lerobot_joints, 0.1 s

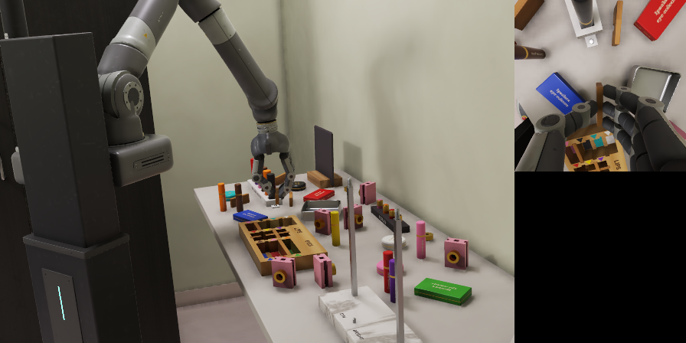R joints -10 42 -27 118 31 28 7, 524 -119 90, 5 -6 -100, 52 -85 7, 4, tips 0 -15 175, 30 11 178, 0 12 178, -30 14 178. Torso joints 824. Base. Camera -909 -1161 593, 77 59 -24, 59 -80 -8
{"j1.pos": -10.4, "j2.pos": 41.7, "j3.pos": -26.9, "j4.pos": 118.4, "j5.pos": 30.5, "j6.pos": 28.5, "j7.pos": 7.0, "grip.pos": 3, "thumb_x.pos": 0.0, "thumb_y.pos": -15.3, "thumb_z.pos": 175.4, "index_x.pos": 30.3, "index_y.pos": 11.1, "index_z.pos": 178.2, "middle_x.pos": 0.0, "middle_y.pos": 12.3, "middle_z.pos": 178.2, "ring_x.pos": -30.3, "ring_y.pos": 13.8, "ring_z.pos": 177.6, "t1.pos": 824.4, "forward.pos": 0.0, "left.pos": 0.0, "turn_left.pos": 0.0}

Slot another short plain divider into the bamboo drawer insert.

{"j1.pos": -2.4, "j2.pos": 37.7, "j3.pos": -23.6, "j4.pos": 124.0, "j5.pos": 29.5, "j6.pos": 24.0, "j7.pos": -3.1, "grip.pos": 0, "thumb_x.pos": 0.0, "thumb_y.pos": 3.2, "thumb_z.pos": 167.1, "index_x.pos": 30.3, "index_y.pos": 1.3, "index_z.pos": 174.6, "middle_x.pos": 0.0, "middle_y.pos": 2.4, "middle_z.pos": 174.4, "ring_x.pos": -30.3, "ring_y.pos": 6.0, "ring_z.pos": 174.3, "t1.pos": 824.3, "forward.pos": 0.1, "left.pos": 0.0, "turn_left.pos": 0.0}
